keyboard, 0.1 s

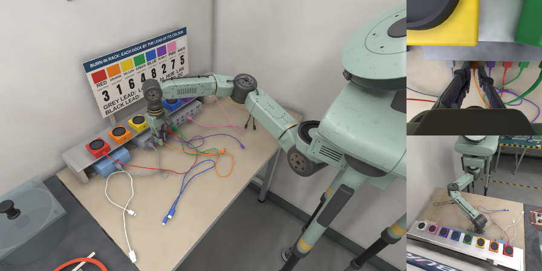R -193 691 744, 0 100 0, 64 0 77, 15. Base. Camera 1582, 0 67 74, 100 1 0

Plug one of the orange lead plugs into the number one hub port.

> w1 x7
